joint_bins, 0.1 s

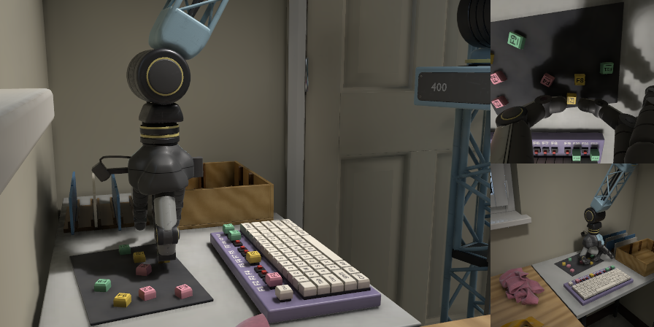R joints 12 54 2 96 -3 30 100, 744 -131 19, 0 0 -100, -32 -95 0, 17, tips 0 -21 158, 30 125 157, 0 19 160, -30 124 157. Torso joints 534. Base. Camera 1053 587 306, -53 -82 -18, -84 54 0

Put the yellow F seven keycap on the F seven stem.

128 129 128 128 128 128 128 29 128 128 128 128 128 128 128 128 128 128 128 128 128 128 128 128
